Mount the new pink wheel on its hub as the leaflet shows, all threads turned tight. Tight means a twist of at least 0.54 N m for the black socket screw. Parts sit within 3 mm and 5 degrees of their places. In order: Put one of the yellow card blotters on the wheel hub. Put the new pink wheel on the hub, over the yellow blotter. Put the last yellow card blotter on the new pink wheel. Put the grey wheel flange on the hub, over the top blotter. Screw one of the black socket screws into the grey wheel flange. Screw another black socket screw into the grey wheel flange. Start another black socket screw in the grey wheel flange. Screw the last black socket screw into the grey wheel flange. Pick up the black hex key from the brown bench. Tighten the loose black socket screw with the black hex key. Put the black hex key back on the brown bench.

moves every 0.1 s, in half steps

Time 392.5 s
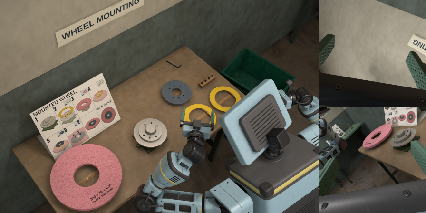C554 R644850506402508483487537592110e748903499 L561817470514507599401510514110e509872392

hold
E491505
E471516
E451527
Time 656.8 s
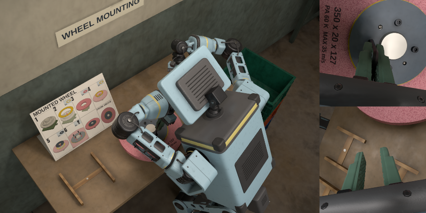C554 R550886558504584446403516518024e621857602 L522898496471593479439499579006e484830456

hold
hold
hold
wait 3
L503502500498498501500
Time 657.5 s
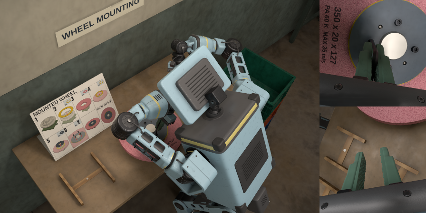C554 R550886558504584446403516518024e621857602 L522897496472594479439499579006e483830455

L504502502
L505504503498500501500
hold
L503504503
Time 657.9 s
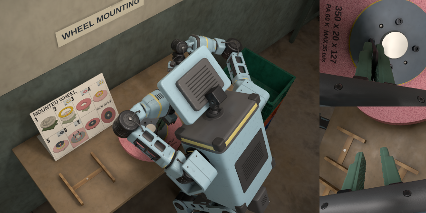C554 R550886558504584446403516518024e621857602 L523898496471593478438500579006e485830457

L503502503
L504502505
L504502502503500497500
L500502500506500492500
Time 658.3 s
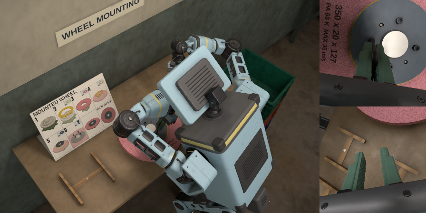C554 R550886558504584446403516518024e621857602 L523898496471593478438499579006e485830458

L499502498509500489500
L496502498509500487500
L496502498508500488500
L499502498
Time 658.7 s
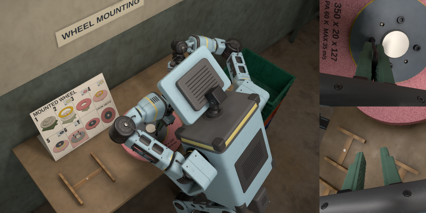C554 R550886558504584446403516518024e621857602 L522898496479596484438500578006e481832452

L499502498
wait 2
L500500500
hold
L500500500500504500500
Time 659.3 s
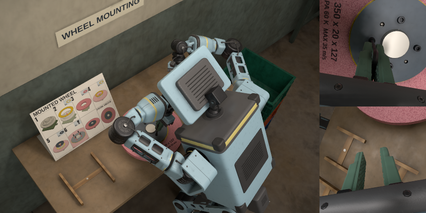C554 R550886558504584446403516518024e621857602 L522899495479597484438500578006e480833451

L500500500500512500500
L500502500500520500500
L502502499500522500500
L500502500500520500500
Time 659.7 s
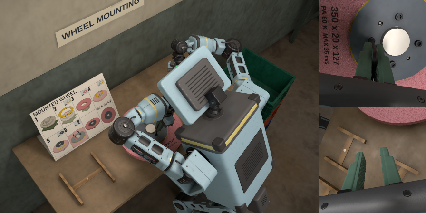C554 R550886558504584446403516518024e621857602 L523899495477596487448499586006e480833451

L502502499500520500500
L502502499500520500500
L502502499500522500500
L500502500499522498500
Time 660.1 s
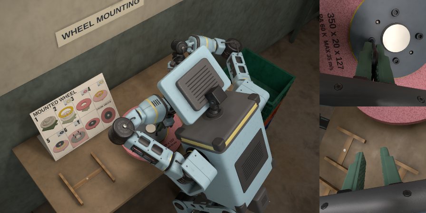C554 R550886558504584446403516518024e621857602 L523899495475596490460499592006e480833450

L499502498500520497500
L499500498500520497500
L500502500500520500500
L500502500498520501500
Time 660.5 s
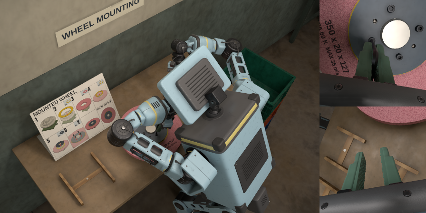C554 R550886558504584446403516518024e621857602 L523899495475597494475499597006e479834449

L500502500500522500500e500494494
L500502500500522500500
L500502500500520500500
L500502500499520498500
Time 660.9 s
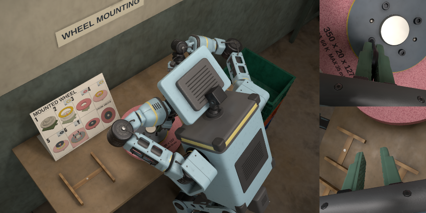C554 R550886558504584446403516518024e621857602 L523899495473596498492500600006e479834448

L500502500499520498500
L500502500500522500500
L500502500500522500500
L499502498502520499500
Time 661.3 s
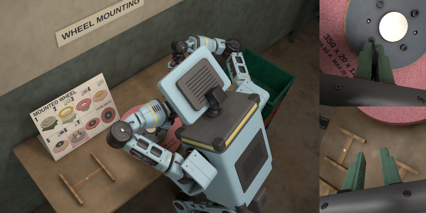C554 R550886558504584446403516518024e621857602 L523899495473596502508500600006e478834446

L499502498502520499500
L500500500499520498500
L501500502497520500500
L500502500500522500500
